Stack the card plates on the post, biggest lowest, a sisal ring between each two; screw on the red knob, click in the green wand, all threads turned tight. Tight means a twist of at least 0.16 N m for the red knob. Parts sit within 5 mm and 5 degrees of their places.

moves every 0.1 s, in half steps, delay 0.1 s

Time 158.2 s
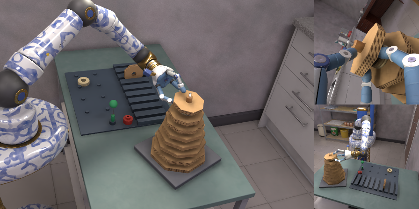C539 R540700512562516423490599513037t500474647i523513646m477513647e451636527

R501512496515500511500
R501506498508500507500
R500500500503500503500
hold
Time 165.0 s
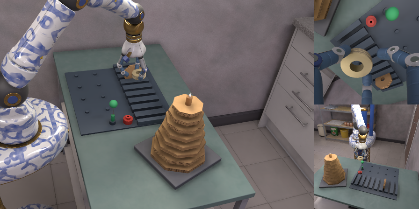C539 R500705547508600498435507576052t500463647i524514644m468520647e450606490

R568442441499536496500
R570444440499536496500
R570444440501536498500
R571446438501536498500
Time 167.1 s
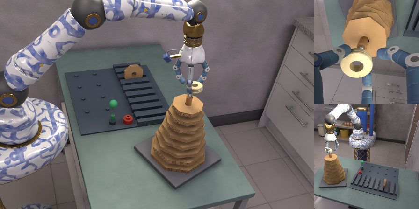C539 R543683507510599492512507599052t500463647i523514644m468520647e462612480

R498532499
R498530499
R500526500
R500526500t500505499m505493498
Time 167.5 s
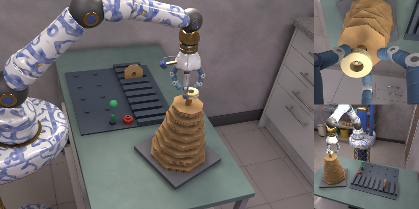C539 R542691507510599492512507599052t500463647i523514644m468520647e463612481

R500530500t500502500m501497500
R500532500t500499500m499500500
R500520500t500499500i501501500m499501500
Rt500498500i502501500m498501500
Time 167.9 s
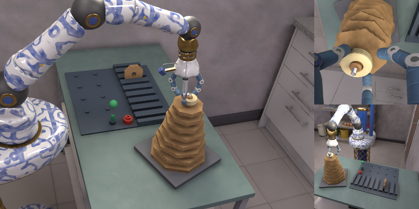C539 R542697507509599492512507599054t500461647i524514644m467520647e464613481

Rt500498500i503502500m498501500
Rt500495500i508504501m495502500
Rt500493500i513507502m494503500
Rt500495500i512507502m495502500
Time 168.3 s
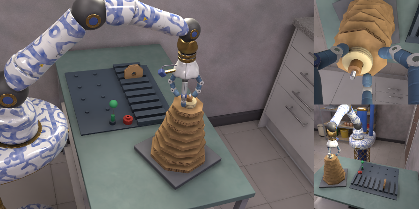C539 R542697507510599492512507599066t500456647i531518645m462523647e464613481

Ri508505501
R498498501i504503501
R486488511
R472480523i502501500
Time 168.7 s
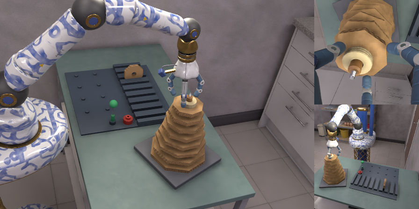C539 R542697507510599492512507599076t500454647i539523647m460524647e463612481

R462490543502496494500i501500500
R457506560503492489500t500503500i497498500m502498500
R451518573503490484500t500509500i492495500m507495500
R449524581503488484500t500512500i490494500m510494500
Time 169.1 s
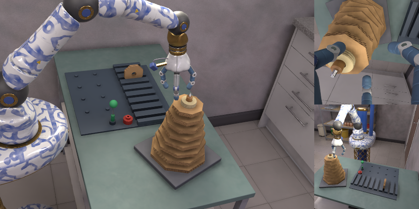C539 R533696517516599494508505600074t500455647i539522647m461523647e455607484

R447526584503488484500t500512500i489494500m511494500
R447528584503490484500i490494500m511494500
R447530586503490484500t500504499i495497499m505497499
R449530585505488485500t500503500i498499500
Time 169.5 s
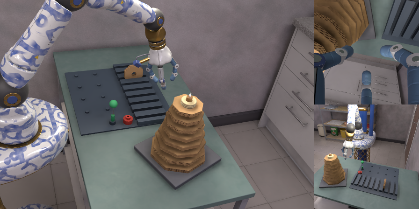C539 R521702536529596498500502600046t500469647i526515647m473515647e448604492

R449532585505488485500i498499499m502499499
R450532583503488484500t500505499i494496498m506496498
R449534585503488484500t500501500i499499500m501500500
R452534584505490485500t500504499i496497499m504498499
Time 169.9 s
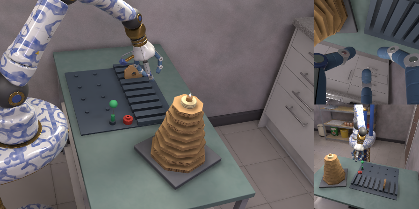C539 R510709555540591504491500600037t500473646i522513645m477513645e442606502

R452534584505490485500t500499500i502501501m499501501
R452536584503488484500
R454538584503488484500
R456540583503490484500
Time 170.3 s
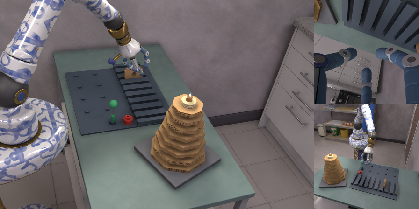C539 R500717573550586510482499598038t500472646i523513646m477514646e434612516

R456542583505490485500
R459544582505488485500
R461548580503488484500
R463550581503490484500
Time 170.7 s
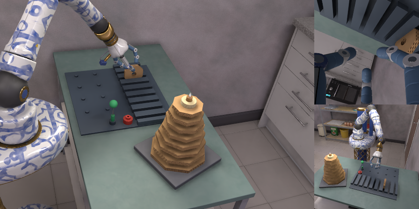C539 R489728594559579517473499596039t500472646i524513646m477514646e424623531

R463550581505492485500
R464548577504492487500
R468538565503492490500
R477526549502494492500
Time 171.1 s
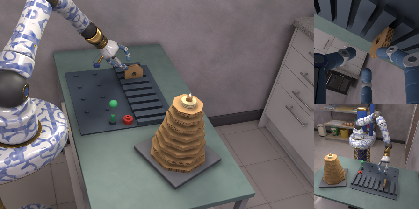C539 R481737609565573522468500595039t500472646i524513646m477514646e416638541

R488512526
hold
hold
hold
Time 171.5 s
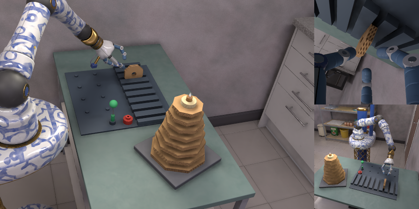C539 R479739614566571524466500594039t500472646i524513646m477514646e415641543

R511510503
R523522507t500502500i498499500m502499500
R529528509t500504500i496498500m504498500
R529530509
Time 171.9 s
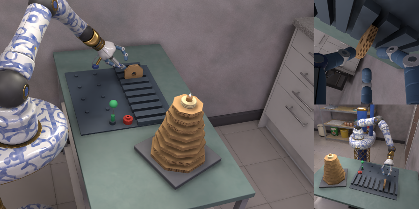C539 R483743615566571524466500594035t500474646i522513646m478513646e418646544

R525526508t500504500i496498500m504498500
R521520506t500504500i496498500m504498500
R511510503t500504500i496498500m504498500
Rt500504500i496498500m504497500
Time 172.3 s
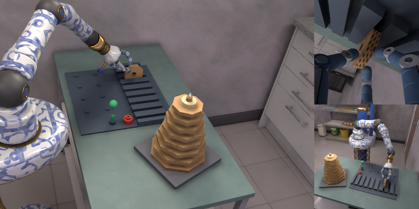C539 R487748617566571524466500594026t500478646i518510646m482511646e421651545

Rt500504500i496498500m504497500
Rt500499500i496497500m504497500
Ri500499500m502498500
Rt500506497i493496496m507496496
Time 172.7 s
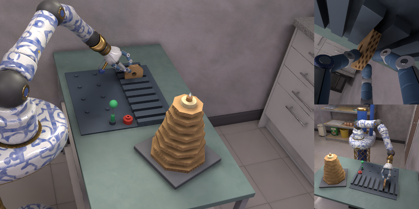C539 R487748617566571524466500594020t500479646i515509647m486508647e421651545

Rt500514495i486492492m513492492
Rt500518492i481489488m518489488
Ri486489491m514489490
Rt500517492i491489493m510488492
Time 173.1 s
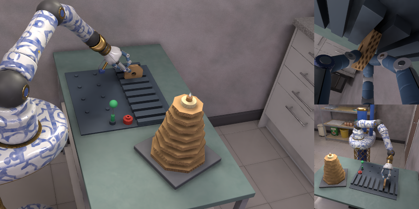C539 R487748617566571524466500594009t500482646i507507643m493507643e421651545

Ri492489494
hold
R500496500
R500476500t500516492i489490491m512490491
R500456500498500499500
R501452496494500498500
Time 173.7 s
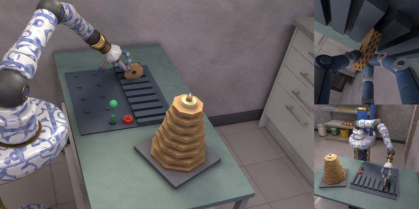C539 R487743617566571524466501594009t500482646i506507643m493508643e421647544

R505456491488502498500
R514454475478506497500
R525450458468508496500
R531446447466508496500
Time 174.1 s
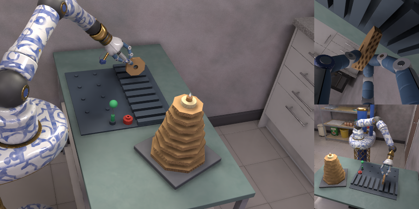C539 R492731610569572507470520593009t500482646i506508643m494508643e425642542

R535446440466508496500
R539444434464510495500
R542444431463510497500
R544442430463510497500
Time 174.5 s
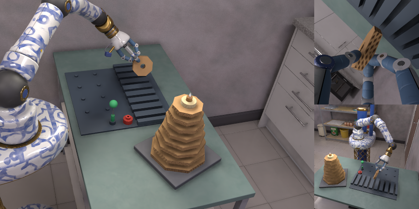C539 R499720597571569487476541588009t500482646i506508643m494508643e429638539

R545444428464510495500
R545444428464508495500
R545444428464508495500
R545444428464510495500
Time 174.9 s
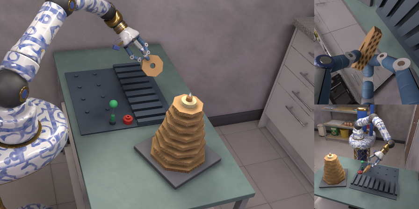C539 R511706579572559462484567573009t500482646i506508643m494508643e433636536

R545446428464510495500
R545446428466510494500
R545446426466508494500
R546448424464508495500
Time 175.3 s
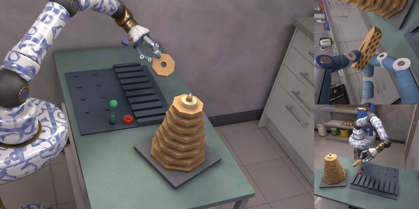C539 R521693562571543444491584554009t500482646i506508643m494508643e436635534

R543450425464508495500
R543454425466508496500
R545458422464510495500
R543466419464510495500
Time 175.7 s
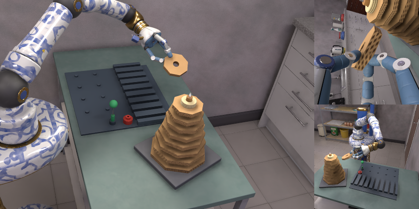C539 R530684547568527432496594533009t500482646i506508643m494508643e440635532

R540474416466508496500
R537484411466508496500
R535494410466508496500
R529504423474506496500
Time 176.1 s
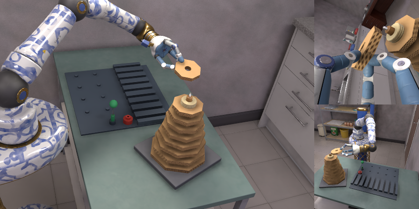C539 R539679528564505423501600507009t500482646i506508643m494508643e445636531

R519508443482504497500
R507506469490502499500
hold
R500500500
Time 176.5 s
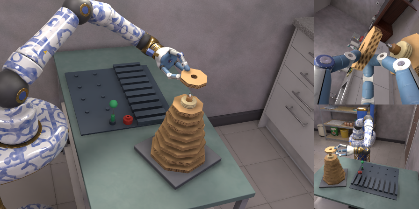C539 R542680520563497422502600498009t500482646i506508643m494508643e447638531

hold
R499502498
R497512482
R495522467502500501500
R495526461503500503500
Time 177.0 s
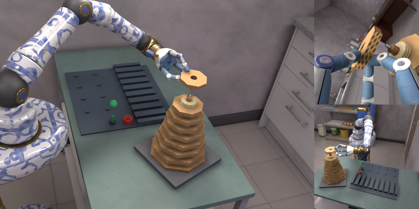C539 R542683516563498422502600499009t500482646i506508643m494508643e447637530

R496526465503500503500
R498528480
R500528494
R500526500
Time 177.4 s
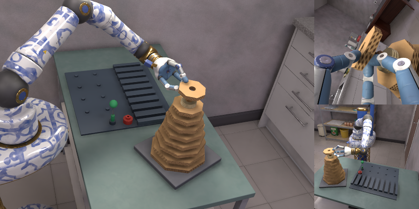C539 R541689511563500422501600500009t500482646i506508643m494508643e447638530

R498522499t500512495i492492494m509492494
R496516505t500504498i497497498m503497498
R493512508t500499500i501500500m499500500
R497508503t500499500i501501500m499501500
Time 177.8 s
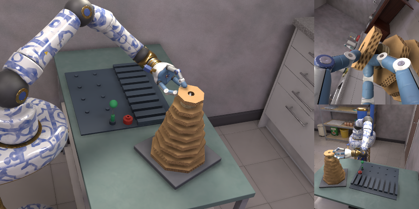C539 R541693512563500422501600500010t500481646i506508643m493508643e448640531

R501504498t500499500i502501500m498501500
Rt500498500i502501500m498501500
R499500502t500496500i507503501m493503501
Rt500495500i510503502m490503502
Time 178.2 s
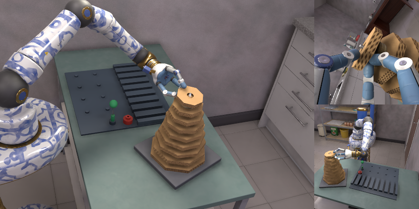C539 R540694512563500422500600500017t500477647i510510644m490510644e448641531

Rt500498500i510502502m491502502
Ri507501502m493501502
Rt500501500
R498498501i502501501
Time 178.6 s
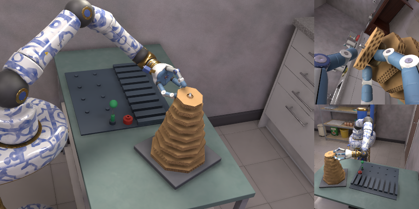C539 R540694512563500422500600500030t500475647i519512646m481512646e448641531

R487496515
R477496529502502501500i501500500
R479496527508506500500
R486500519515510498500i501500500
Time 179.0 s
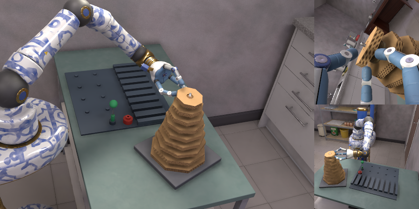C539 R537693516562501422500600502032t500476647i520512646m480512646e446640532

R488506513521514498500
R485512514526518497500
R483518516530520499500
R480522517532522499500
